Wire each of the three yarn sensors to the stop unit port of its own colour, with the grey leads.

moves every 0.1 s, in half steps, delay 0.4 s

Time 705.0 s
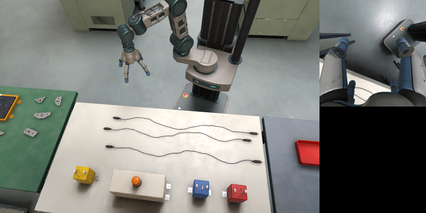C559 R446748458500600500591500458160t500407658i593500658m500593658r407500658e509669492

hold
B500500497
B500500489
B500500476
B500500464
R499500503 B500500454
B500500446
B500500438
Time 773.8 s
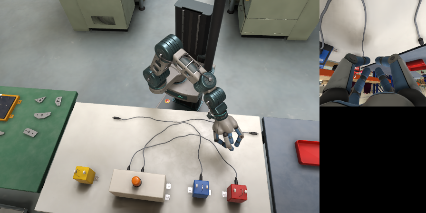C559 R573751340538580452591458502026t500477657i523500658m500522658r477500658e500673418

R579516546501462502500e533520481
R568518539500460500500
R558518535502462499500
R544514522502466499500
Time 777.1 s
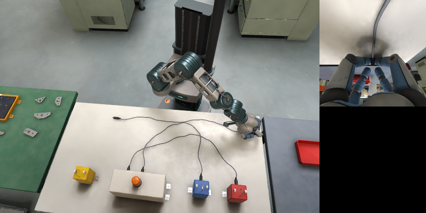C559 R608774362559581491567458561019t500480658i521500657m500519658r481500658e519685403

Rm500494500r505500500
Rm500494500r505500500
Rr506500499
Rr507500499
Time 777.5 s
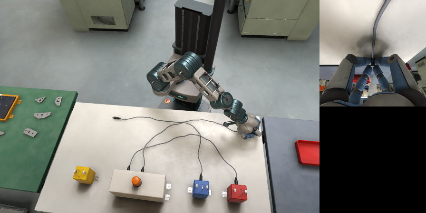C559 R608774362559581491567458561013t500479657i520500657m500512658r486500658e519685403

Rt500512494i481500490m500477485r522500486
Rt500525485i463500474m500460466r539500468
Rt500533476i453500459m500451448r548500450
Rt500531478i456500461m500452450r547500452
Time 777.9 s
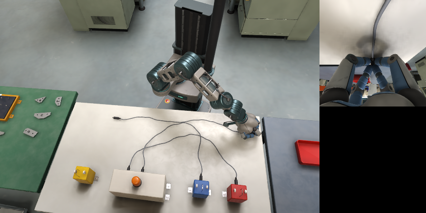C559 R608774362559581491567458561011t500479657i520500657m500510660r488500659e519685403

Rt500528480i459500463m500453452r546500453
Rt500526483i462500468m500456457r543500459
Rt500528480i459500463m500453451r546500453
hold
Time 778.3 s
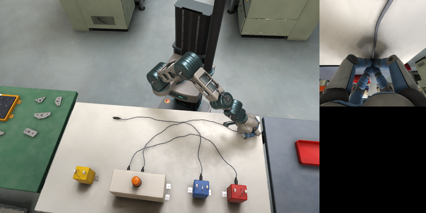C559 R607774362558581491567458561003t500485654i514500654m500507657r491500657e519685403

R500494500
R496482498
R485464496500506500500t500527481i460500466m500455455r544500456
R468452494500512500500t500522486i466500474m500460464r539500465
R450448490500520500500t500520488i469500478m500463469r536500470
R433452483501528502500
R420456479501534502500
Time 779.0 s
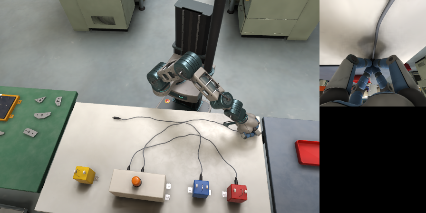C559 R607772361558581491568458561003t500485654i514500654m500507657r491500657e517684405

R409462477500538500500t500523485i465500473m500459463r540500464
R404468474500536500500t500526483i462500468m500456457r544500459
R401472473501534502500t500529479i458500462m500453451r547500452
R400476472501532502500
